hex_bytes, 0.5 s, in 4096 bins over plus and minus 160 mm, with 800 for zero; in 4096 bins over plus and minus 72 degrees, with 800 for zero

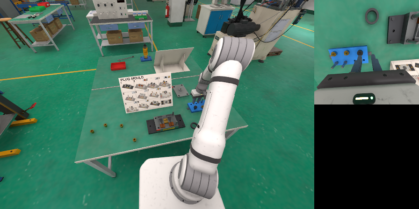R 300 660 586, 0 100 1, -98 0 -21, 28. Base. Camera 1601, 0 76 65, 100 0 0

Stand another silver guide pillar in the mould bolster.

55637D8ED80680A80CBF4800800800
